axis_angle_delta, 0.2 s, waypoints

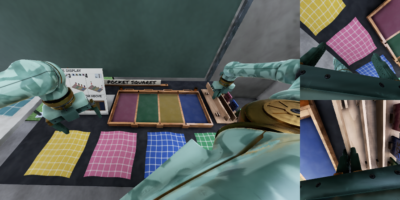R 261 -686 881, -1 0 -100, -59 -81 1, 5. L 440 52 1032, 0 0 -100, 0 -100 0, 110. Base. Head -35 48. Camera 126 -46 1384, 55 -38 -74, -58 -82 0

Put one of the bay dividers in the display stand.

right position: 1.0 2.4 0.8; rotation: 0.67 -0.70 -0.24 0.1; gripper: 0.0
left position: 0.0 0.0 0.0
base: 0.0 0.0 0.0
